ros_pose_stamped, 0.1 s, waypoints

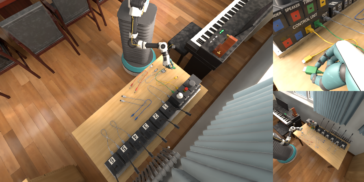R 472 -465 72, 70 -3 -71, -5 -100 0, 5, tips 15 32 124, 16 60 125, 6 44 66, -9 41 58, -21 40 53. Base. Camera 325 -1207 1199, -10 33 -94, 96 29 0
pose: {position: {x: 0.4723, y: -0.4652, z: 0.0725}, orientation: {x: 0.924, y: -0.022, z: 0.382, w: 0.008}}
gripper: {position: 0.0051}
thumb: {thumb_x: 0.0152, thumb_y: 0.0321, thumb_z: 0.1240}
index: {index_x: 0.0156, index_y: 0.0603, index_z: 0.1249}
middle: {middle_x: 0.0063, middle_y: 0.0440, middle_z: 0.0664}
ring: {ring_x: -0.0094, ring_y: 0.0407, ring_z: 0.0584}
little: {little_x: -0.0211, little_y: 0.0398, little_z: 0.0529}
base: {forward: 0.0000, left: 0.0000, turn_left: 0.000}

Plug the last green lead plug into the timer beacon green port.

pose: {position: {x: 0.4629, y: -0.4780, z: 0.1053}, orientation: {x: 0.923, y: -0.043, z: 0.381, w: 0.020}}
gripper: {position: 0.0000}
thumb: {thumb_x: 0.0152, thumb_y: 0.0413, thumb_z: 0.1214}
index: {index_x: 0.0167, index_y: 0.0514, index_z: 0.1219}
middle: {middle_x: 0.0062, middle_y: 0.0439, middle_z: 0.0662}
ring: {ring_x: -0.0095, ring_y: 0.0415, ring_z: 0.0571}
little: {little_x: -0.0207, little_y: 0.0398, little_z: 0.0523}
base: {forward: 0.0006, left: -0.0005, turn_left: 0.000}
